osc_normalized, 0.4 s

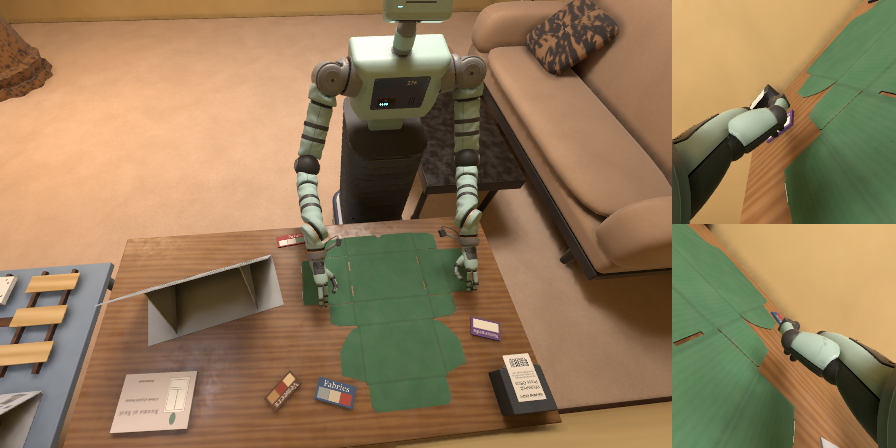R 664 -311 805, 31 0 -95, 95 1 31, 1, tips 45 76 58, 18 89 104, 3 90 105. L 659 163 805, 31 0 -95, -95 0 -31, 1, tips 46 -76 59, 18 -89 104, 3 -90 105. Base. Camera 1025 -322 1769, -54 7 -84, 10 99 2

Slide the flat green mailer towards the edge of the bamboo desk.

[-0.023, -0.011, -0.241, 0.000, 0.001, -0.007, 0.97, 0.000, 0.000, 0.000, 0.000, 0.000, 0.000, 0.000, 0.000, 0.000, -0.017, -0.016, -0.245, -0.001, 0.002, -0.014, 0.96, 0.000, 0.000, 0.000, 0.000, 0.000, 0.000, 0.000, 0.000, 0.000, 0.000, 0.000, 0.000]
